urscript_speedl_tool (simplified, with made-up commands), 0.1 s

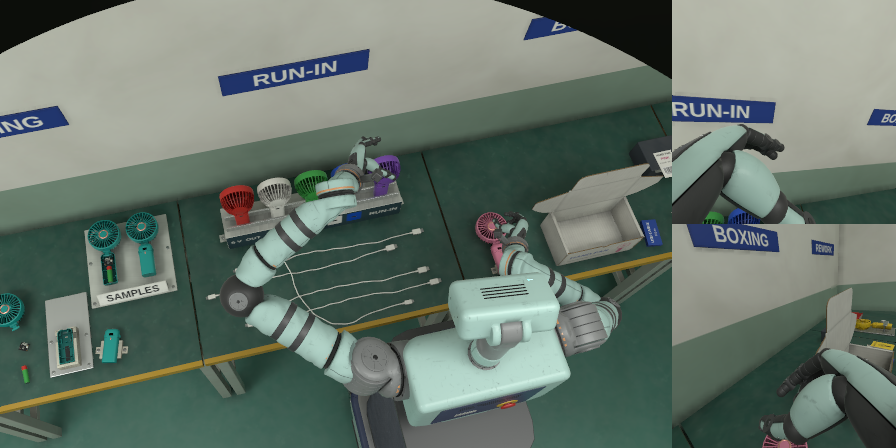R 485 1639 751, -41 62 67, 85 1 52, 14, tips 13 21 105, 13 58 105, 6 37 62. L 134 1296 737, 76 59 26, 34 -2 -94, 81, tips 13 10 103, 18 -89 104, 3 -89 105. Base. Camera 1894, 2 91 41, 100 -2 0

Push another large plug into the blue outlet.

right: speedl(in_tool([-0.003, 0.006, -0.001, 0.00, 0.00, 0.00]), a=5)
right: rq_move(210)
right: set_thumb([0.000, 0.000, 0.000])
right: set_index([0.000, 0.000, 0.000])
right: set_middle([0.000, 0.000, 0.000])
left: speedl(in_tool([0.006, 0.002, 0.007, 0.00, 0.00, 0.00]), a=5)
left: rq_move(0)
left: set_thumb([0.000, 0.000, 0.000])
left: set_index([0.000, 0.000, 0.000])
left: set_middle([0.000, 0.000, 0.000])
set_base([0.000, 0.000, 0.00])
